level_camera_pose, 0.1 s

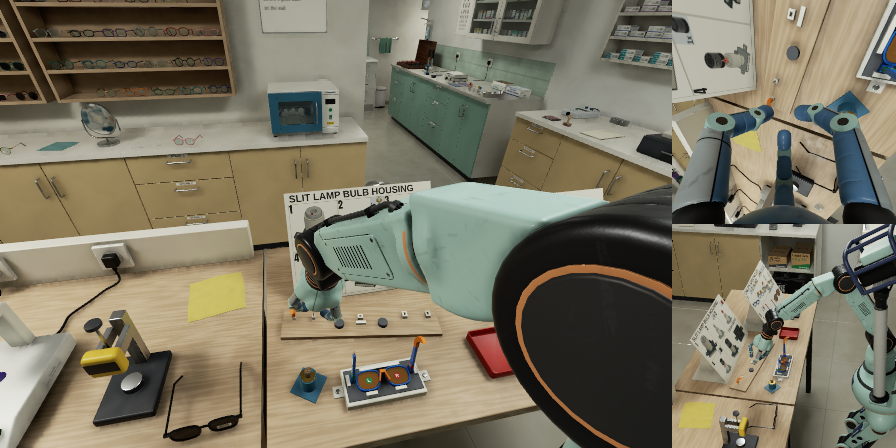R -41 504 445, -12 92 39, -25 35 -90, 29, tips 0 -22 146, 19 11 147, -19 12 146. Base. Camera 659, 0 56 83, 100 0 0
R490626361488592539475535410029t500500500i500500500m500500500 B500500500

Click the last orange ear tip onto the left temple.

R481631367494591542486541410029i500500499m499500500
